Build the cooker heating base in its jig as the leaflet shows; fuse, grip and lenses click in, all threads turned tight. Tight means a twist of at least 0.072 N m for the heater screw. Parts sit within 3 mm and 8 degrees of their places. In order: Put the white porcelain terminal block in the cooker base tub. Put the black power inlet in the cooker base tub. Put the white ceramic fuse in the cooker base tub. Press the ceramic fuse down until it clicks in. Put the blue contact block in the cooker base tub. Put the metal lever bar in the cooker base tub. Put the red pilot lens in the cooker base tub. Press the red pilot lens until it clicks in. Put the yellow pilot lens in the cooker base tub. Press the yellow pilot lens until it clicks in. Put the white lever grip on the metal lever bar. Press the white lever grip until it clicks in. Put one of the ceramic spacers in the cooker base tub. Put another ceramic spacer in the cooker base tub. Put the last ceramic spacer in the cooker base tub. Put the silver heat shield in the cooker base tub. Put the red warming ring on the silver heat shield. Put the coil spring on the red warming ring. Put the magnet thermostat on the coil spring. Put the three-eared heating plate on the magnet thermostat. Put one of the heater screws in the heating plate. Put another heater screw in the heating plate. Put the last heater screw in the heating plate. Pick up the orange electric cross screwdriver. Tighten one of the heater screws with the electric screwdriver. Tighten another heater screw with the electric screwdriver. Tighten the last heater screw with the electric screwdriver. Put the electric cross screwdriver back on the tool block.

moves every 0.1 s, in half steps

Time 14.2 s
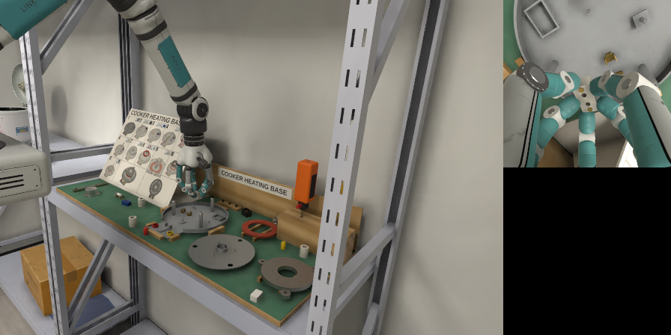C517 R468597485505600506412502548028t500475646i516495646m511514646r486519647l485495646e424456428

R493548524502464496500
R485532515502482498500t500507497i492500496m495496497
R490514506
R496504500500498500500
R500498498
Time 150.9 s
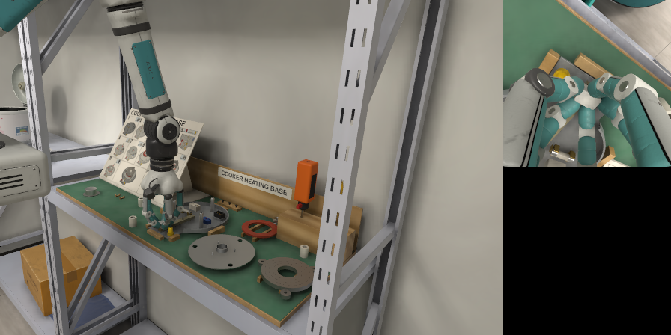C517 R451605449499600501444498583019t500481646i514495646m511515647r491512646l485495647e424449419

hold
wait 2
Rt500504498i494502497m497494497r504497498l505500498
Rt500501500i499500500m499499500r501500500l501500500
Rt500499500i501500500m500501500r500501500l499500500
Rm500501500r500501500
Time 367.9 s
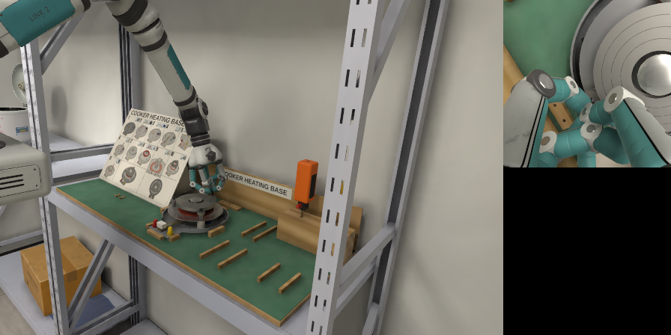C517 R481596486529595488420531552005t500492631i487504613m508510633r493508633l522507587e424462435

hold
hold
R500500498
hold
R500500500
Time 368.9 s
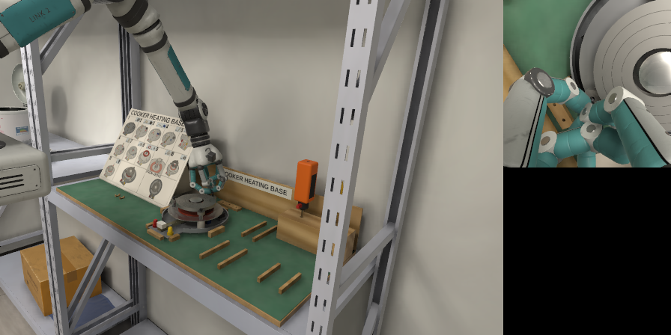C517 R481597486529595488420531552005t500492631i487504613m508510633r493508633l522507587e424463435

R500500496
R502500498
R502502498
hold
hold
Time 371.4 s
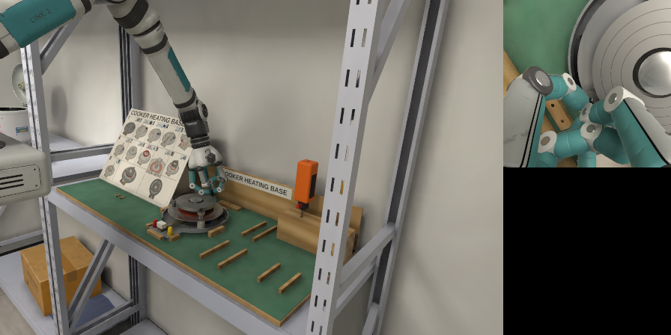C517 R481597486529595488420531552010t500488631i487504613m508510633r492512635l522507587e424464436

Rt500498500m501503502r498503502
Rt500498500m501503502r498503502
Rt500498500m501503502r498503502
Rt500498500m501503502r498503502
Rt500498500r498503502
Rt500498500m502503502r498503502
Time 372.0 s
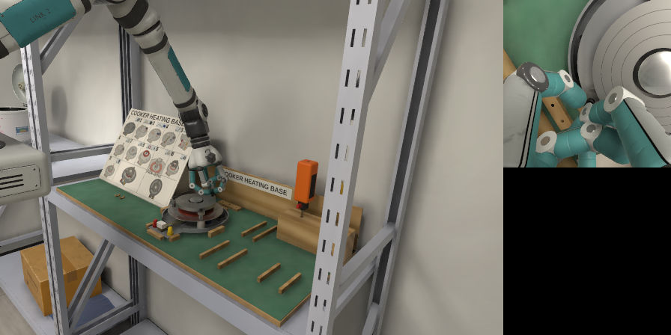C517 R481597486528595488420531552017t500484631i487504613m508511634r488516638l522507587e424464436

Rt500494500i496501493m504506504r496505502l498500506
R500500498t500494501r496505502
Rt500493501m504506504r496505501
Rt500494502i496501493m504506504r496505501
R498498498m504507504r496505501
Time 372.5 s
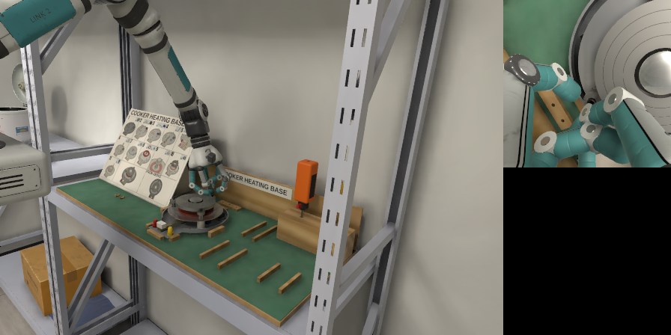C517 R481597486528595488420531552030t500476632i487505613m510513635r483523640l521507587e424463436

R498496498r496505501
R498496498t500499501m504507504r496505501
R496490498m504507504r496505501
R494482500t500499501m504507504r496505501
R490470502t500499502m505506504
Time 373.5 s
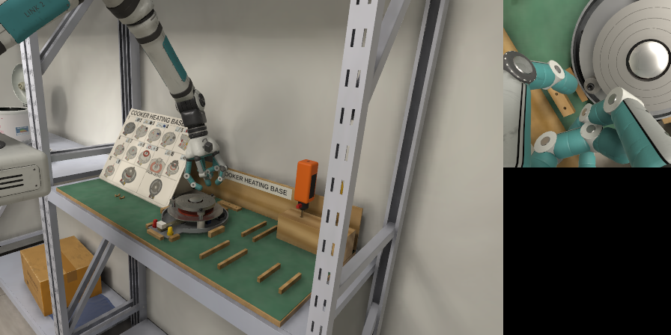C517 R479590487529595488420531552051t500471638i486505613m521529644r478530644l521507588e421459434

R500492498t500496505i493502484m502503502r499502503
R500466496502506500500t500496505
R502436492506514502500t500496504m501501501
R505414478512532505500t500496503
R510410462518550507500t500496503
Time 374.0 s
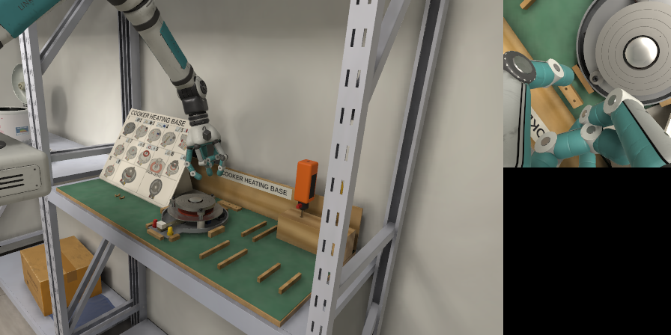C517 R479578486526596489427527563059t500466644i486506611m523532646r477532647l521507587e419453428

R514426449520564509500t500496503
R519448439522572511500
R525468433520574511500
R529480429517574513500
R533488425513574515500
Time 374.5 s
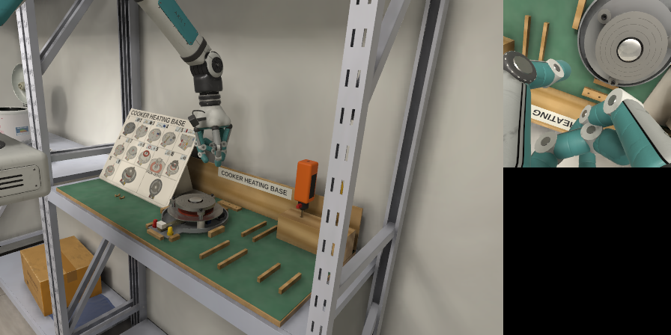C517 R484566470512599495480507598062t500462647i486506611m523532646r477532647l521507587e419444413

R539492424511572515500
R543496430509564512500
R543498440508552510500
R528498463504530506500
R509500486500510502500
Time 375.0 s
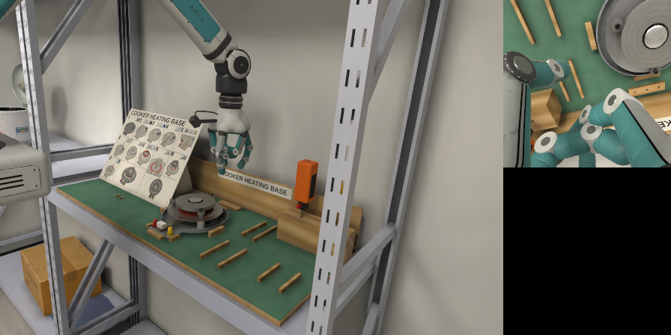C517 R493565454500600501532499595062t500462647i486506611m523531646r477532647l521507587e425443406

hold
hold
hold
hold
Rt500497501i496501491m501502501r498502501l497499513
Rt500485504i512495517m508512504r491512504l487496535
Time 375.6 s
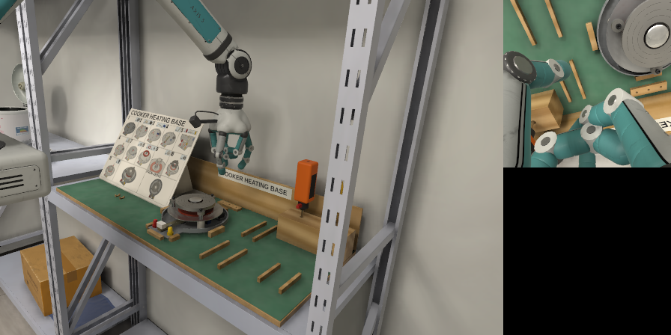C517 R493565454500600500532500595063t500461647i486506611m523532647r477532647l521507587e425443406

Rt500470504i552482540m519526504r481526504l442481563
Rt500458499i586472534m526535500r475535499l406469558
Rt500467497i582474514m522530496r479529496l405469530
Rt500478495i556483496l435478500
Rm505507497
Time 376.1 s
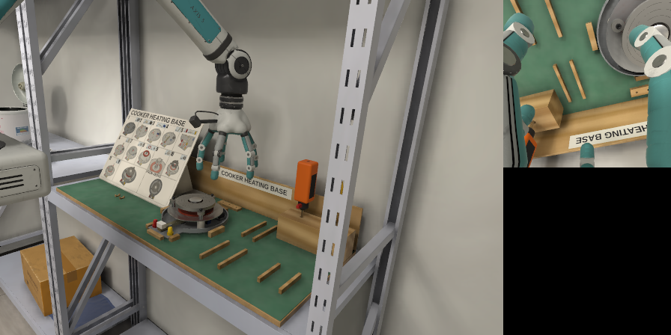C517 R493565454500600500532500595157t500414648i576475650m551571648r449570648l426476651e425443406

Rt500495499i510497497l489496496
hold
Rt500501500
Rt500501500
R504480494500512500500t500505500i496501500m498497500r501498500l503501500
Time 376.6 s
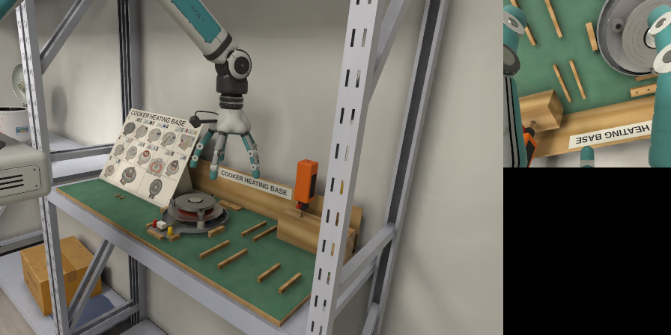C517 R493565454500600500532500595158t500410647i586472647m553572647r448572647l415472647e425443406

R515450489500534500500t500507500i493502500m496494500r503495500l507502500
R531434483500556500500t500510500i491503500m494492500r505493500l509503500
R549442478500572500500t500510500i491503500m494492500r506492500l509503500
R565460479500582500500t500509500i490503500m494492500r506492500l509503500
R577472483500584500500t500506500i490503500m494492500r506492500l510503500
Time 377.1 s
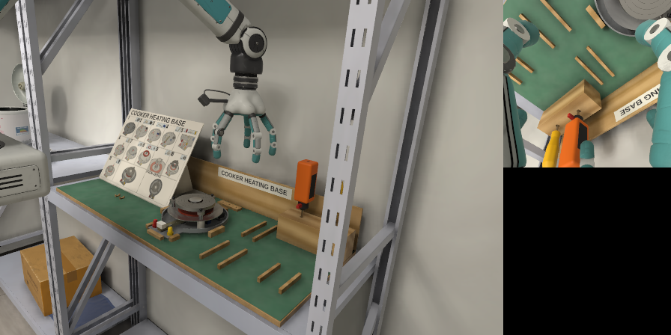C517 R503552450500600500576500565136t500424647i573477647m545561647r455562647l427476647e426443402

R583482488500584500500t500505500i490503500m493491500r506492500l510504500
R586488492500586500500t500505500i490503500m493491500r506492500l510504500
R590492496500586500500t500506500i490503500m493491500r506492500l510504500
R594498504500584498500t500507500i490503500m494491500r506492500l511503500
R592502508500582498500t500508500i490503500m493491500r506492500l511503500
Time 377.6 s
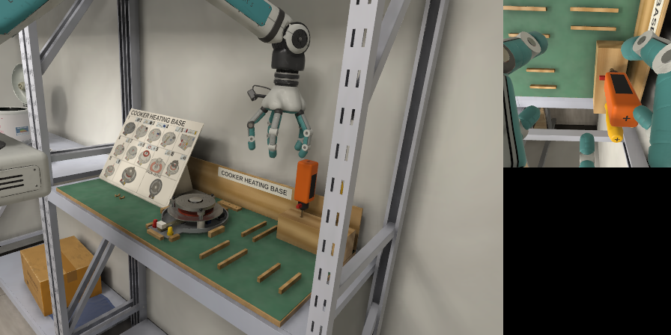C517 R528549449499600500600501491109t500433647i558481647m535548647r464550647l443482647e441455405

R586506512500578498500t500509500i490503500m493490500r506491500l511503500
R569508513500568498500t500509500i489504500m493490500r507491500l511504500
R548510510500554498500t500508500i489504500m493490500r507491500l511504500
R524508505500536498500t500509500i489504500m496495500r507491500l511504500
R508502502t500510499i494502499m497496499r504495499l505502499
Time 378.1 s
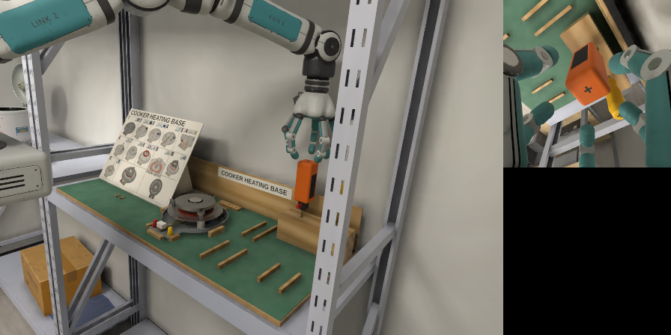C517 R544552451499600500579500439078t500447647i542486647m525535647r473537647l459487647e453471409

Rt500511499i495502499m498497499r504495499l505501499
R496498500t500511500m498497500r502496500
R496500498500500500500t500503499i493502498m496495498r504494498l507502498
Rt500515495i476508490m485479491r515479490l524508491
Rt500502500i500500501m500500501r500500501l499500501
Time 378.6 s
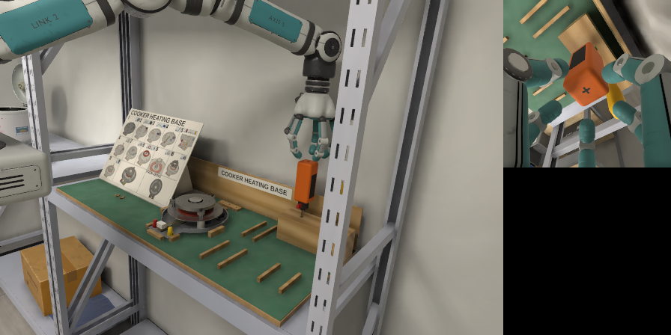C517 R545552451500600500578500437052t500461645i530491644m519526644r481526644l471490644e454471409

Rt500505500i497501500m498497500r502497500l503501500
Rt500496502i512496504m508510504r493510504l488496504
Rt500498502
Rl493498502
Rt500499501i503499501
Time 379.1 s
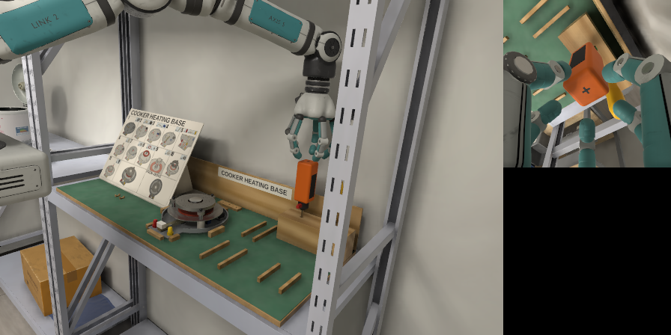C517 R545552451500600500578500438059t500462647i535489646m522530646r478530646l465489646e454471409

hold
hold
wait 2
R496510498
R496528496502500498500
R496552498
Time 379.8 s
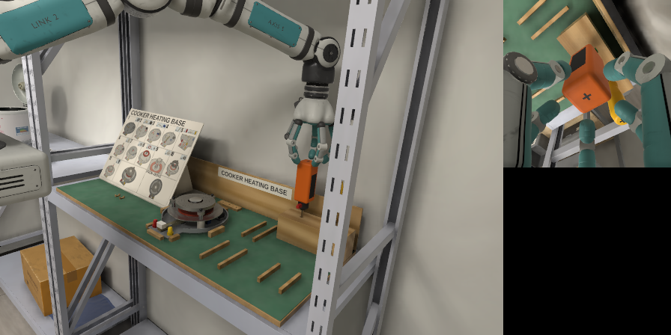C517 R544556451500600501578500438060t500462647i537488647m523531646r478531646l464488647e454471409

R498570498
R498580500
R498578500
R498566500
R498550498
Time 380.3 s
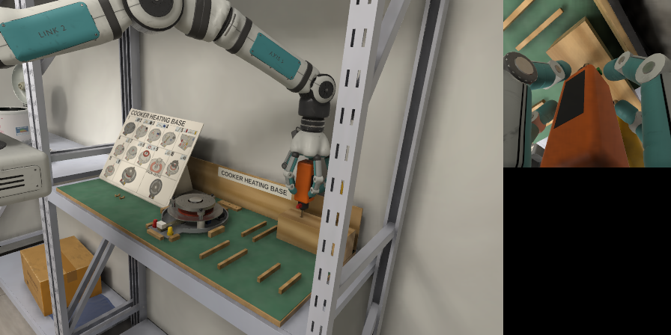C517 R545577451500600500578500438060t500462647i537488647m523531646r478531646l464488647e457478410

R498530498
R496516498
hold
hold
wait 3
R496496500
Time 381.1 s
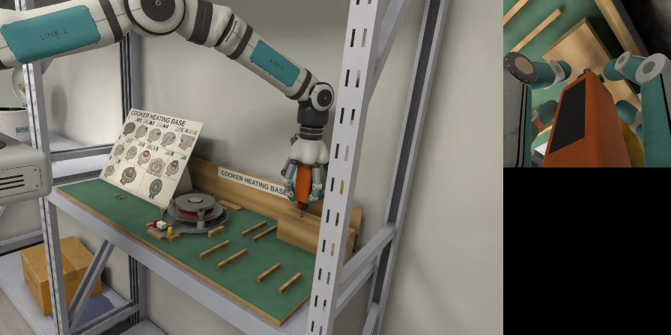C517 R544580451500600501578500438060t500462647i537488647m523531646r478531646l464488647e458480411

hold
hold
hold
Rt500505500i497501500m498498500r502498500l504501500
Rt500506500i495501500m497497500r502496500l505502500
R498498500t500506500m497497500r502496500l505502500
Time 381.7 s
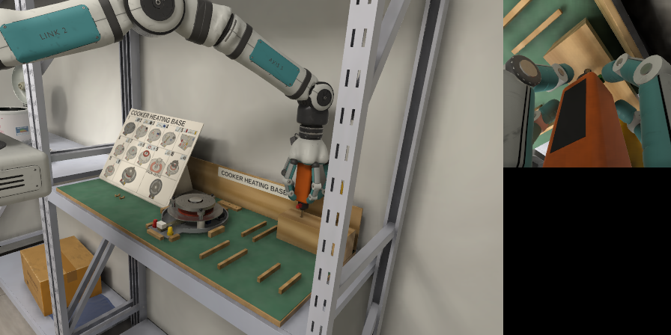C517 R544580451500600501578500438054t500467647i533489647m521529646r479528646l467489647e458479411

Rt500506500i495501500m497496500r502496500l505502500
Rt500506500i495502500m497496500r503497500l505501500
Rt500506500i495502500m499499500r500501500l505501500
Rt500501500i495502500m501501500l505502500
Ri495502500l503501500
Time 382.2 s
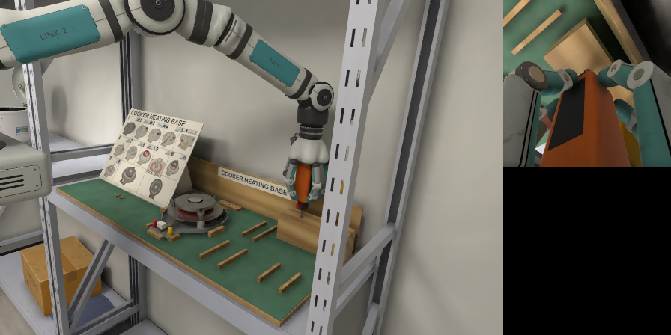C517 R544580452501600501578500438049t500472647i528491647m520528647r480528647l472492647e458480411

Rt500509496i491503496m493490496r507491496l510503495
Rt500524488i472509483m481474484r519474485l529509482
Rt500534477i458513466m473462468r527463469l543513465
Rt500537474i455514461m473460463r527461464l546513461
Ri456513462m474461464r525461465
Rm475461465r524461466
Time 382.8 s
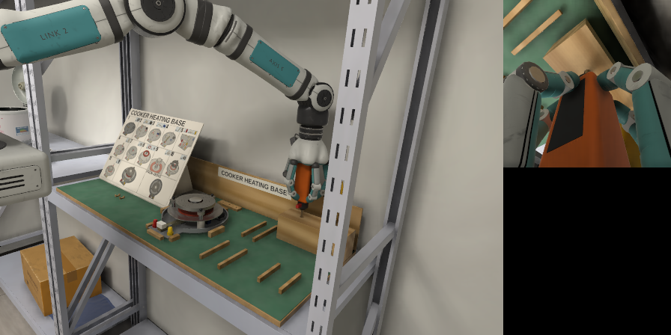C517 R544580452500600501578500438041t500475646i526493645m516526645r484526645l475493646e458480411

hold
hold
hold
hold
R498494498m476460465r523461466l545512462
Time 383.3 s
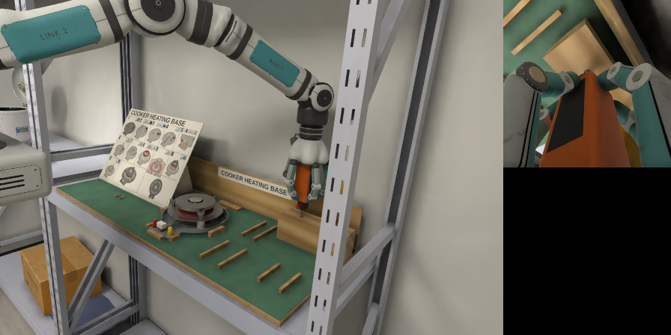C517 R544580452500600501578500438041t500475646i526493645m516525645r484525645l475493646e458480411

hold
hold
hold
R498470498
R498440498t500536474i456512463m477460466
R498408498
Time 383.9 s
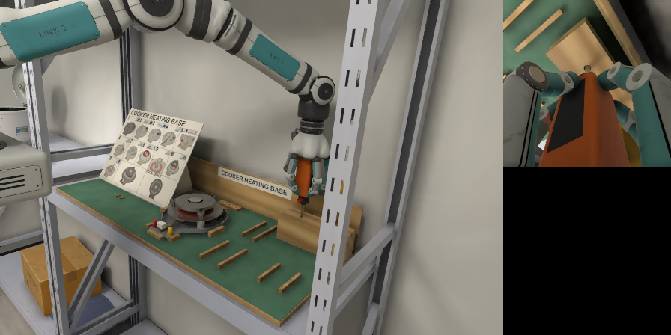C517 R544574452500600501578500438041t500475646i526493645m516525645r484525645l475493646e457477410

R490392500r522460467
R461400512
R429422529
R404452542
R394474547m478460466l545512462
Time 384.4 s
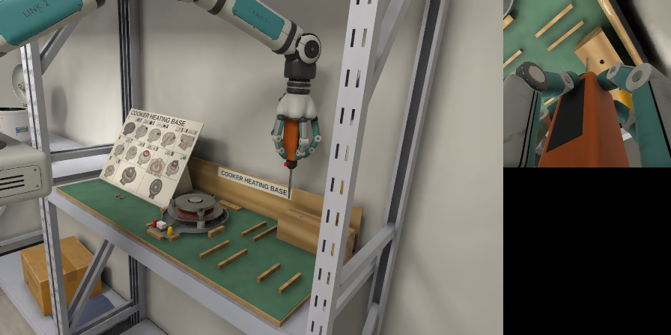C517 R531553457501600501578500438041t500475646i525493645m516525645r484525645l475493646e445461410

R392492549
R392498551500500502500
R394504551
R396508551i456512462m479460466r521460467
R396514553
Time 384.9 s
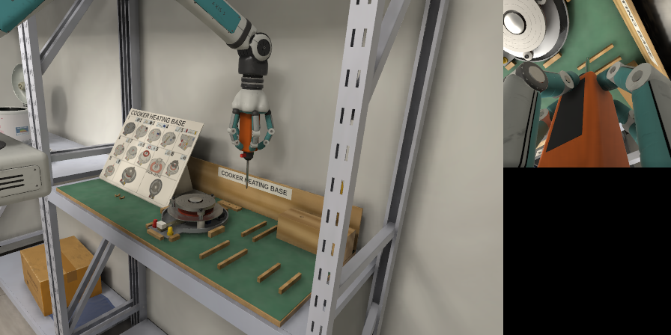C517 R503554472500600500578500438041t500474646i525493645m516525645r484525645l475493646e430449413

R399520556
R412524550
R428526543
R449526532t500537473m479460467r520460468
R467522521
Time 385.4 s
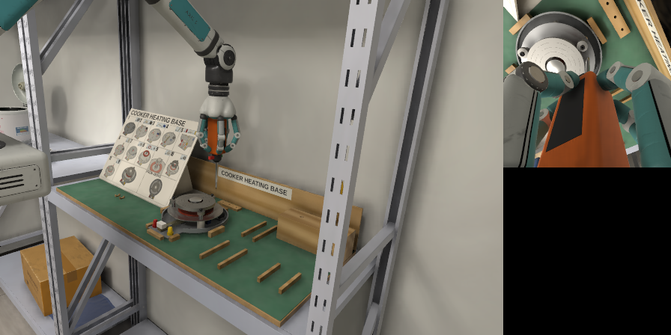C517 R481561485500600500578500438041t500474646i525493645m517525645r484525645l475493646e422448419

R484512507
hold
hold
hold
Rm480459467r519460468
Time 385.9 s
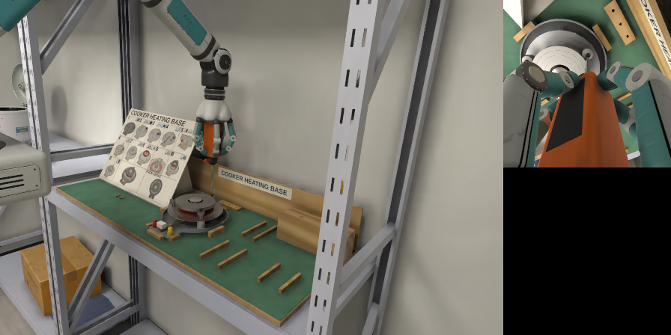C517 R479563487500600500578500438041t500474646i525493645m517525645r483525645l475493646e422448420

hold
R502498496
hold
R502498496
hold
Ri455512462m481459468r518460469
hold
R500498496
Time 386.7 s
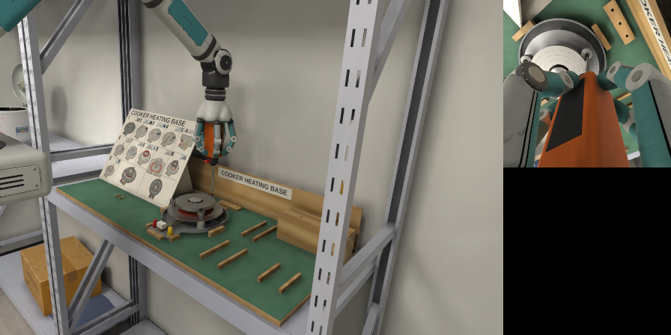C517 R480563487500600500578500438041t500474646i525492646m517525645r483525645l475493646e422449420

R502502494502500502500
R502504494
R500504496500500502500
R500504498
R500502498
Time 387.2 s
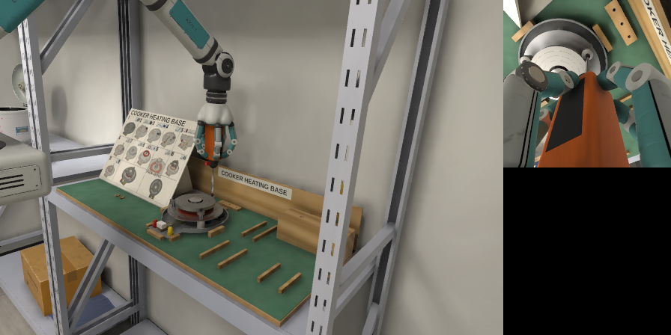C517 R480565486499600501578502437041t500474646i525492646m517525645r483525645l475493646e423450420

R500502496
R498504496m482459469r517460470l545511462
R498506496
R500508496
R500510496
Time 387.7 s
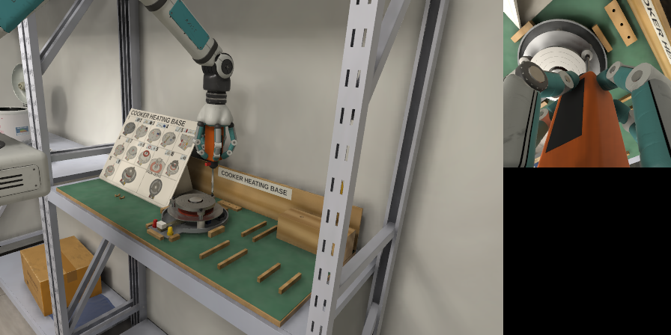C517 R480566486499600501578502438041t500474646i525492645m517525645r483525645l475492646e423450420

hold
hold
hold
R498510496t500537472m483459469r516460470
R498510496
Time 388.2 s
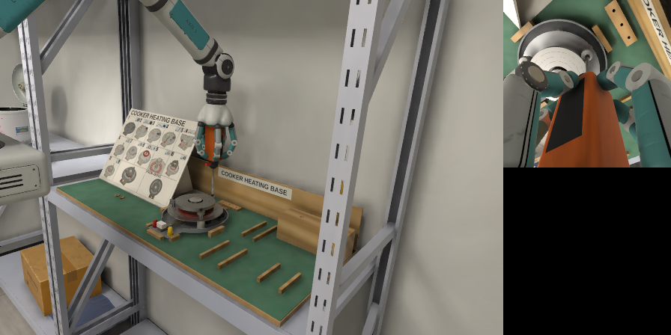C517 R480566486499600501578502438041t500474646i525492645m517525645r483525645l475492646e424450421

hold
hold
hold
R498508496
R498506496
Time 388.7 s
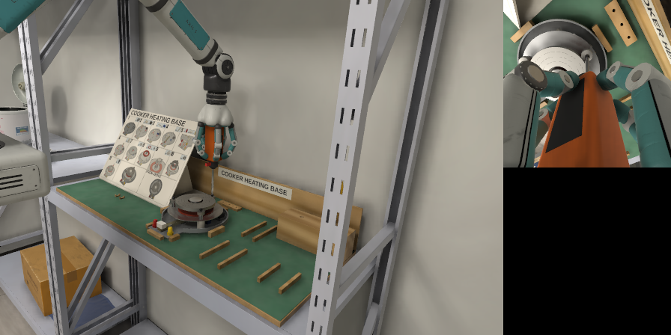C517 R480566486499600501578502438041t500474646i525492645m517525645r483525645l475492646e424450421

hold
Rm484459470r515460471
hold
R498506496
hold
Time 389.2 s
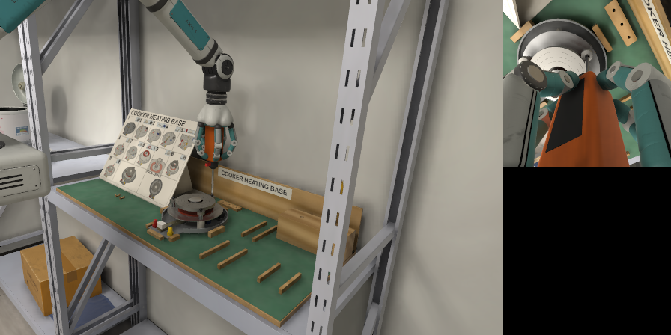C517 R480566486499600501578502438041t500474646i525492645m517525645r483525645l475492646e424450421

hold
hold
R498508496
hold
hold
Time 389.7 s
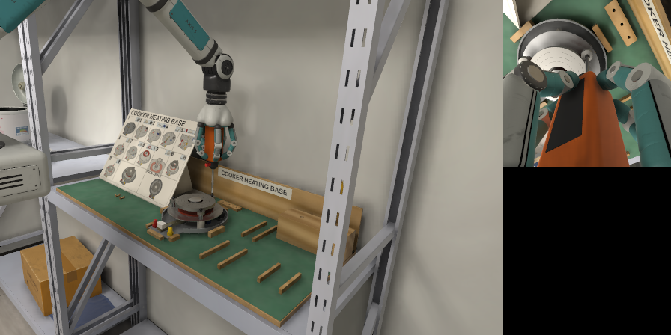C517 R480566486499600501578502438041t500474646i525492645m517525645r483525645l475492646e423450421

Ri455511461m485459470r514460471
hold
R498508496
hold
hold
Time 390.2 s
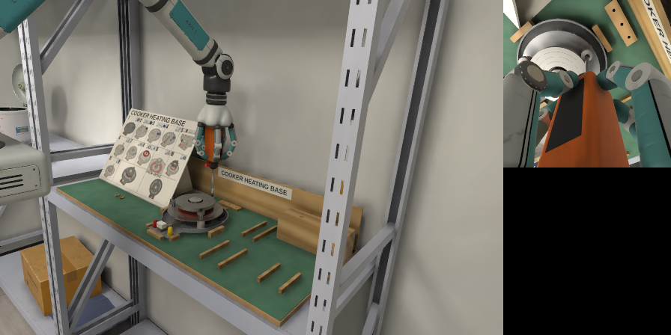C517 R480566486499600501578502438041t500474646i525492645m517524645r483524645l475492646e424450421

hold
R498510496
hold
Rt500538472m486459471r513460472l546512462
hold
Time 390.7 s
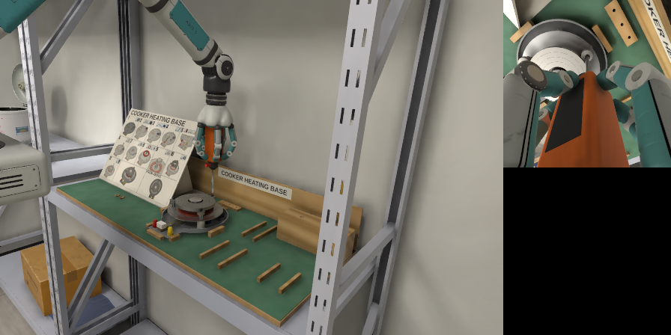C517 R480567486499600501578502438041t500474646i525492645m517524645r483524645l475492646e424450421

hold
hold
hold
R498508496
hold
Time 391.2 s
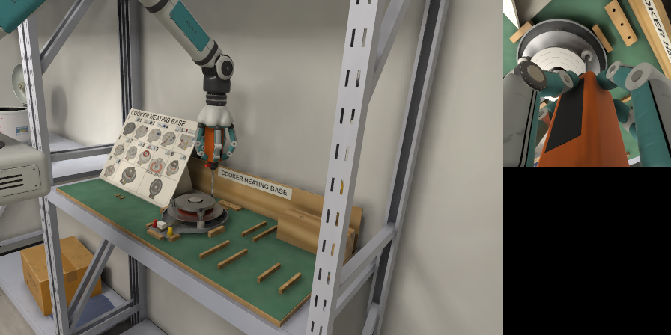C517 R480567486499600501578502438041t500474646i525492645m517524645r483524645l475492646e424450421

hold
R498508496
hold
Ri454512461m487459471r512460472l546511461
hold
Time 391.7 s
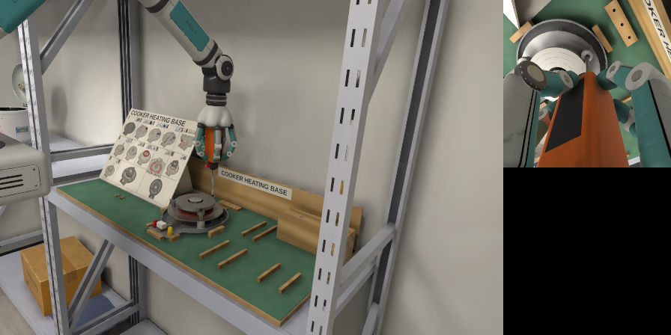C517 R480567486499600501578502438041t500474646i525492645m517524645r483524645l475492646e424450421

hold
Ri455511462l546511463
hold
hold
Ri454512461r511460473l546511461
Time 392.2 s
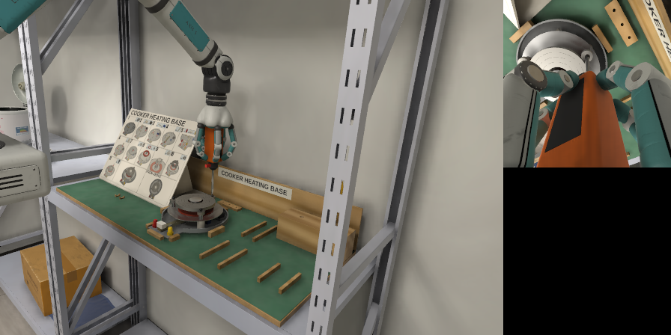C517 R480567486499600501578502438041t500474646i525492645m517524645r483524645l475492646e424450421

hold
Ri455511462l546511462
hold
hold
hold
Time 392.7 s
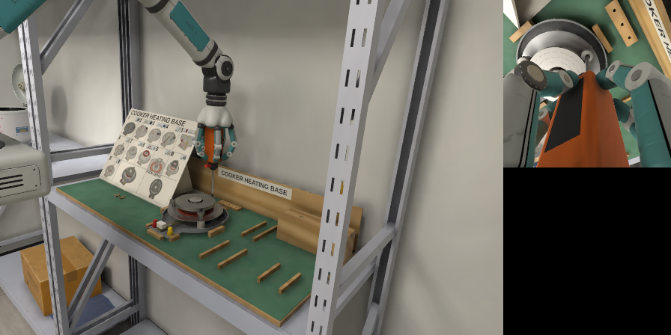C517 R480567486499600501578502438041t500474646i525491645m518524645r483524645l475492646e424450421

hold
Ri456512464m487460472r510459473l546510461
hold
Rm484462473r508458473l546507462
R500506498i456516464m481464473l546504463
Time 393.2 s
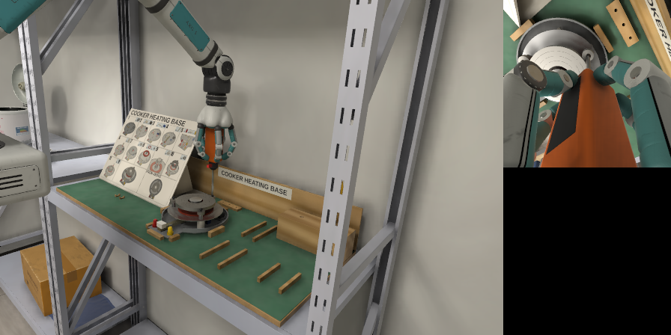C517 R480567486498600501579502439042t500473646i526487646m524520645r487526645l476495645e424450421

R500504500500496500500t501539471i456518463m479466473l545502463
R500500498500486500500
R500498498500482500500t501539471m479466473r505457473l545501463
R500498498500480500500t501539471i455517463m479465473l545502464
R498498498500480500500t501539471i454517460l544503465
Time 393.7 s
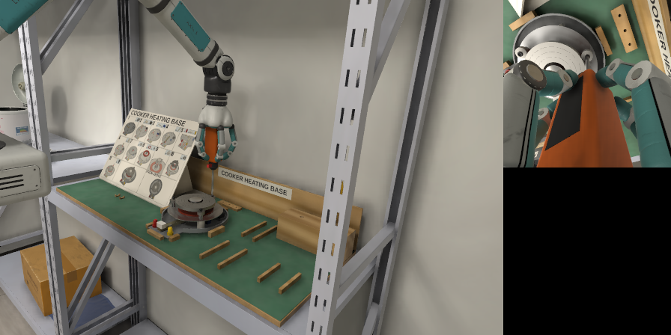C517 R480567486498600501588502452041t500473646i526490646m519522645r484524645l476491646e424450421

R498496496500482500500
R498496496500490500500t501540471i454515460r509460474l545506465
Rt501540471m485462473r510462474l545508464
hold
hold
R500498496500490500500
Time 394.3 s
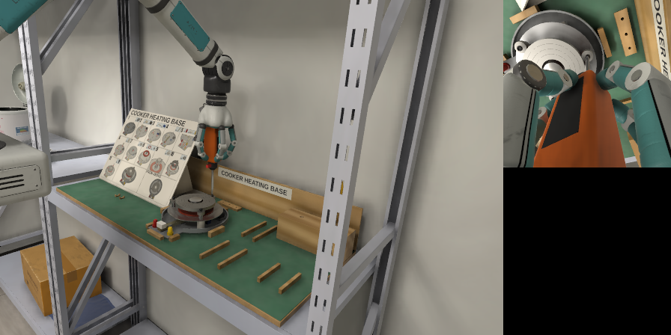C517 R480567486498600501591502458041t500472646i525492646m516523645r481522645l475489646e424450421

R500498496500480500500i454513460m487462473r511462475l546509464
R500496496500484500500
hold
Rt501540470i454512460m489461473r512463475l546511463
R500498498
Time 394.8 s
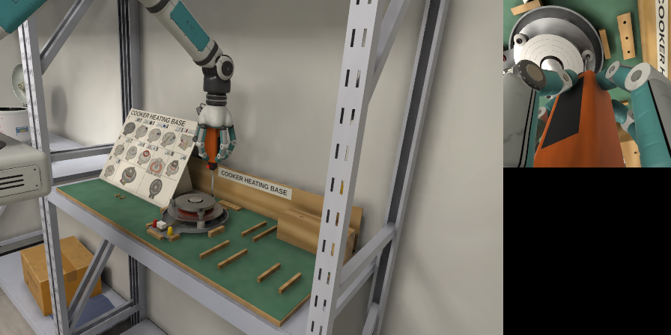C517 R480567486499600501595502468041t500472646i525492645m516524645r481522645l474489646e424450421

hold
R500498498500498502500
R500498498500488500500
R500496498500480500500
R500496498500484500500
R500498496i454511460m490461473r512464475l545512463
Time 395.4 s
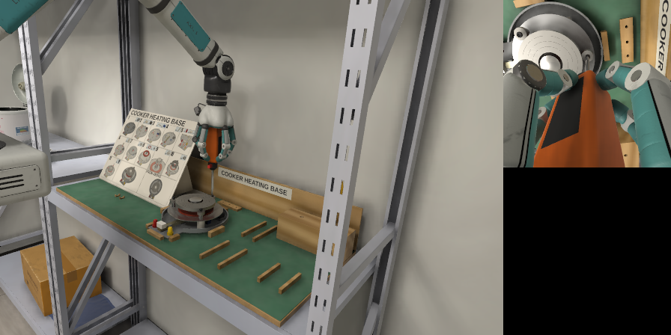C517 R480567486498600500597502478041t500472646i525492645m516524645r481522645l474489646e424451421

hold
hold
R500494498i454511460l546512462
R500492498
R500488498
R500486496
